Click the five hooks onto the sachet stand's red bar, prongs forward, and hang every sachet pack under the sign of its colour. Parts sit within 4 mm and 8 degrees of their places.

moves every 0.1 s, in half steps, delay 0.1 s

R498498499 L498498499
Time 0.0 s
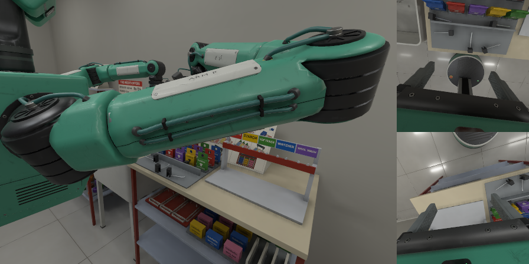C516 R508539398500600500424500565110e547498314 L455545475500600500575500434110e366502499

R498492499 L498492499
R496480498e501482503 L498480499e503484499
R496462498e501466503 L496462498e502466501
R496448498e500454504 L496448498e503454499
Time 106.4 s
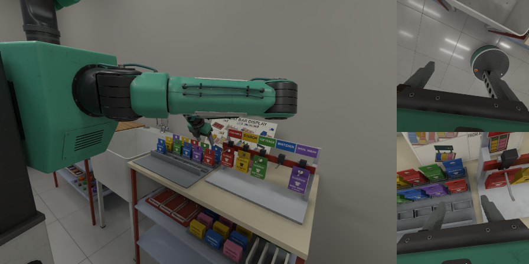C516 R517578471535582546580500440070e559511375 L318530515500600500592500461110e253510457

R399510551e467510629
R398512553500498500500e459512627
R396512552e449516625
R396512552e440518620
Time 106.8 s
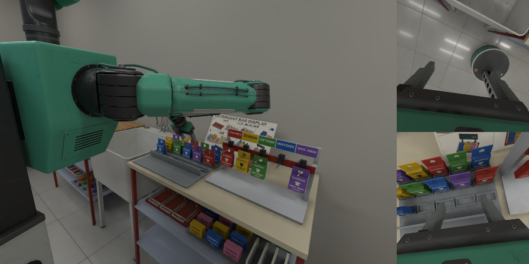C516 R495580483535582546580500440070e552513403 L318530514500600500592500461110e253510456

R397512550e432516614
R396512552e426516608
R398512553
R398512553
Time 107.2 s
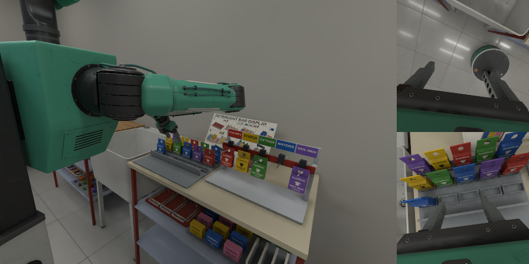C516 R474583494535582546580500440070e538516427 L318530514500600500592500461110e253510456

R401512552502498501500
R408520556e416518571
R419526561
R443526554
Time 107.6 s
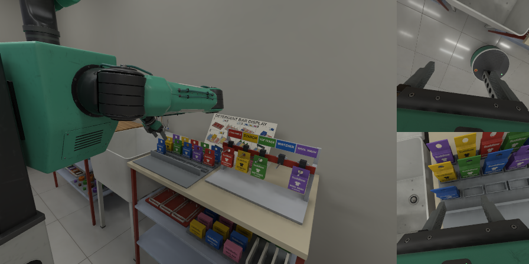C516 R453587506534582546580500441070e520521444 L318530514500600500592500461110e253510457

R466524539
R489514521
hold
R502498496
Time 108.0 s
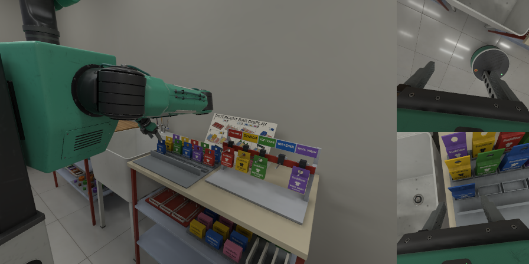C516 R447592514534582546580500440070e510524451 L318530515500600500592500461110e253510457

hold
hold
hold
R504498497
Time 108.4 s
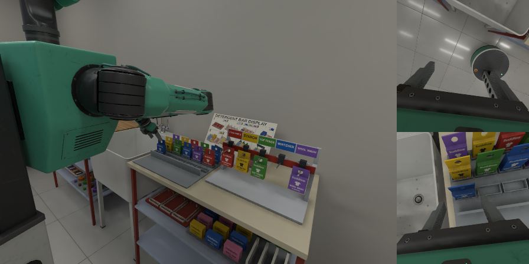C516 R447592514534582546581500441070e510524451 L318530514500600500592500461110e253510456

hold
hold
hold
hold
R508512506
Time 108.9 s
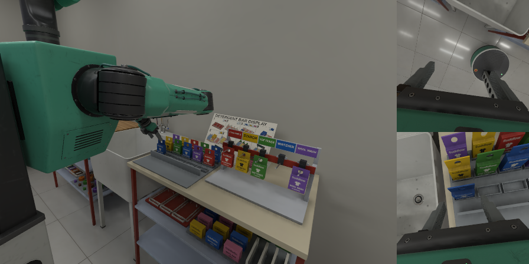C516 R447592514534582546581500441070e510524451 L318530514500600500592500461110e253510456

R513528514
R518538518
R517538520
R517536520
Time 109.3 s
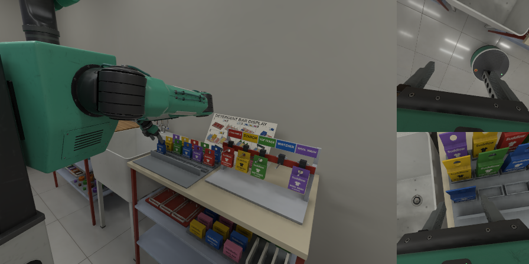C516 R449597517534582546581500441070e510527450 L318530514500600500592500461110e253510456

R514534516
R515528515
R511522513
R508514506
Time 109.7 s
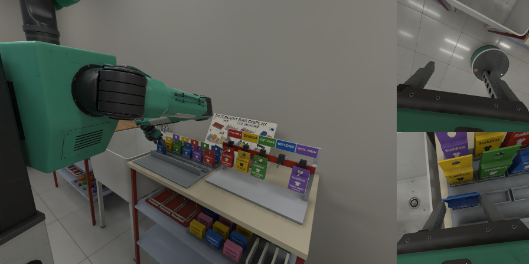C516 R452604521534582546581500441070e510531450 L318530514500600500592500461110e253510456

hold
hold
R499496497500500500497
R499496497500500500496
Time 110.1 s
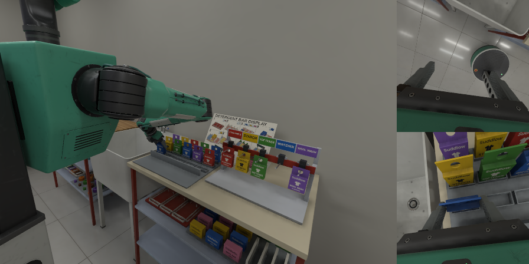C516 R453606522534582546581500441070e509532450 L318530514500600500592500461110e253510456

hold
R502498496500500500497
hold
R502498496500500500497
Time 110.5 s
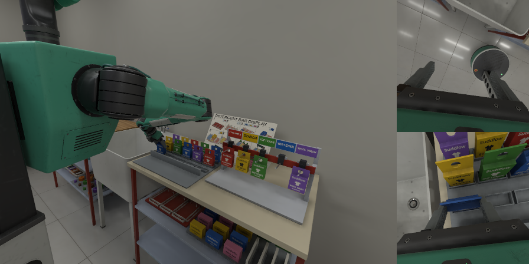C516 R453606522534582546581500441063e509532450 L318530514500600500592500461110e253510456

hold
R501498498
hold
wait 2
R502478496
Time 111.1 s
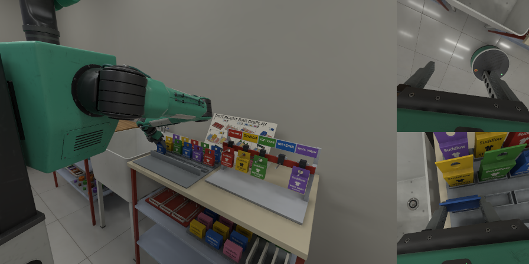C516 R453606522534582546581500441062e509532450 L318530514500600500592500461110e253510456

R503456495e505472503
R511430488e520454497
R522422475
R543438457
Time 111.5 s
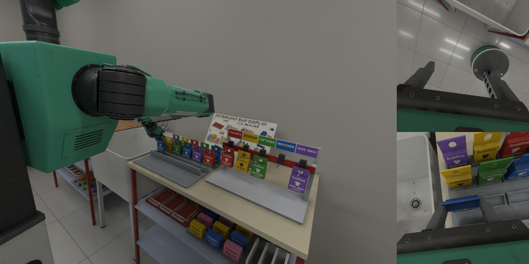C516 R454598521534582546581500441062e511527450 L318530515500600500592500461110e253510456

R559466438
R574486426
R580494420e575490433
R581498418e574490426
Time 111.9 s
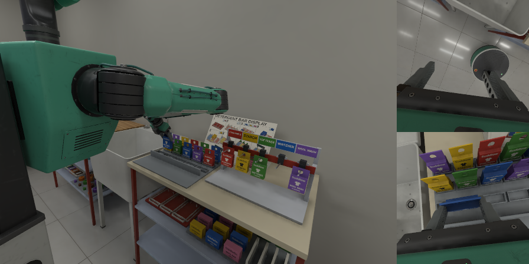C516 R467590508534582546581500441062e525521440 L318530514500600500592500461110e253510456

R582500416500502500500e574486419
R582500416
R581498418
R582500416
